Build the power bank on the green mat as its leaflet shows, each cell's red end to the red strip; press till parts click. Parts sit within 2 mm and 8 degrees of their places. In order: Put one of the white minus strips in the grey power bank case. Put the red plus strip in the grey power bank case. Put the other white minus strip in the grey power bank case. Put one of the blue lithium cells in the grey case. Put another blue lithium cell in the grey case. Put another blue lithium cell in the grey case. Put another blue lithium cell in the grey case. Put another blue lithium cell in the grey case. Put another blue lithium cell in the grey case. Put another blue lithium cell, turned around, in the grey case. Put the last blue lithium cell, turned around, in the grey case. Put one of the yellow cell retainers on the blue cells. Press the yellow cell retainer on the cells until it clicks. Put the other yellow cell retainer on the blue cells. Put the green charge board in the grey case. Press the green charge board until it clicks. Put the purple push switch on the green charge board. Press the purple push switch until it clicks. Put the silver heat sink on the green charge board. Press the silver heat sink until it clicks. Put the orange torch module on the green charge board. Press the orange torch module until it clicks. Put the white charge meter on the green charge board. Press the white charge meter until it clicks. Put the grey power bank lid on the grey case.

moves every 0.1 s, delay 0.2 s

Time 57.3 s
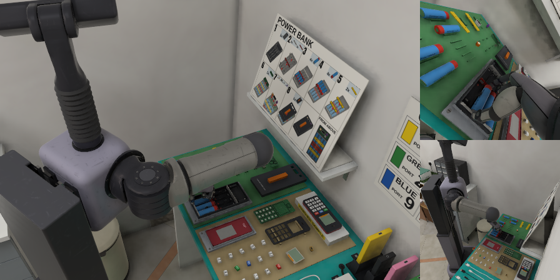C542 R494754456498600499592502539041t513503605i513575605m505538552r492536546e527665423

hold
hold
hold
R499499500t501514500i500487500
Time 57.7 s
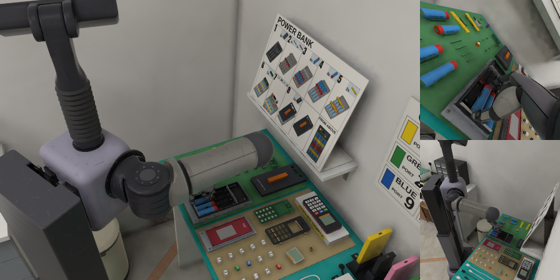C542 R494753456498600499592502539041t513503605i513575605m505538552r492536546e528664422

Rt500505500i500495500
Rt500499500i500501500
R499497500t500498500i500502500
R499488501t500497500i500503500
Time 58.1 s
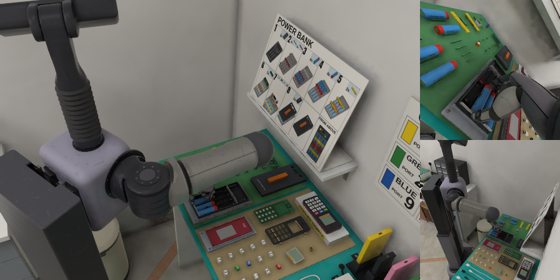C542 R494753456498600499592503539043t513502604i513576605m505538552r492536546e528664422

R499480506t500496500i500504500
R498483524t500493500i500507500m500499504r500499504
R496490544i500506500m500499505r500498505
R494497559t500497500m500500506r500498506
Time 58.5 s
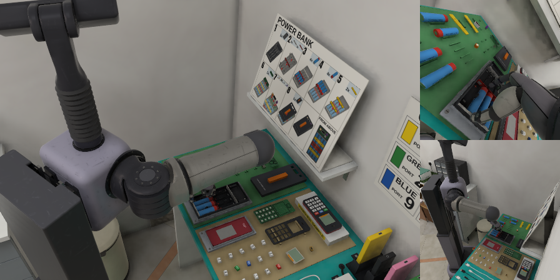C542 R494749458498600499592503539048t512498604i513580605m505538552r492536546e528661423

R493500564500499499500m500500505r500499505
R493501564m500500505r500500504
R493501563501499499500
R493500564e473514526
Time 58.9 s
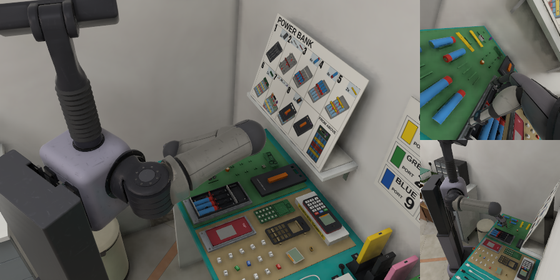C542 R492748481499600498592502539055t512493604i513585605m505537560r492534554e520661434

R494501563r500500501e470516526
R495506556
R495511547501499499500
R496514535
